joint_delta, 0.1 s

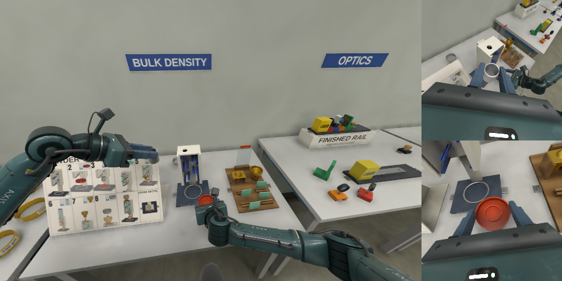R joints 41 19 -84 99 -12 -67 -103, 484 20 55, 80 20 -57, 26 -97 1, 73. L joints 29 54 -11 126 -102 68 -3, 470 192 336, 57 -62 -53, -73 -68 0, 31. Torso joints 378. Base. Camera 119 0 607, 84 0 -54, 0 -100 0

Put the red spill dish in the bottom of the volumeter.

R527402520371517504500494 L499500501500501499499495 B500500500
